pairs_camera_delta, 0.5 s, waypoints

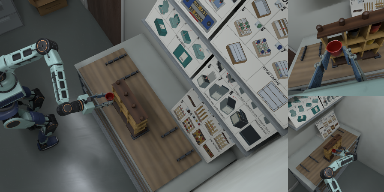R -221 18 1653, 70 -19 69, 53 78 -33, 47. Base. Camera 1744, 7 -42 -90

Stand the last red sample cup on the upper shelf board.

position x=+20 y=-8 z=+10 rotation rx=+0.2 ry=-0.6 rz=-0.2 grip=-10 | base forward=+0 left=+0 turn_left=+0.0
